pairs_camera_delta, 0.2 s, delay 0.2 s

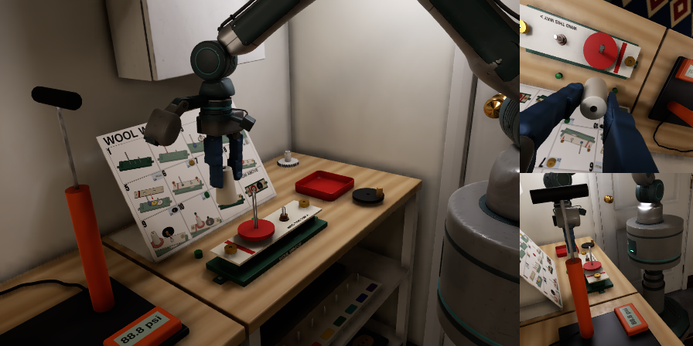R -88 17 911, 0 95 30, -66 23 -72, 37. Base. Camera 517, -6 -93 -37

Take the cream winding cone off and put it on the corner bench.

position x=-19 y=+79 z=+48 rotation rx=+0.2 ry=-0.2 rz=+0.6 grip=-13 | base forward=+0 left=+0 turn_left=+0.0
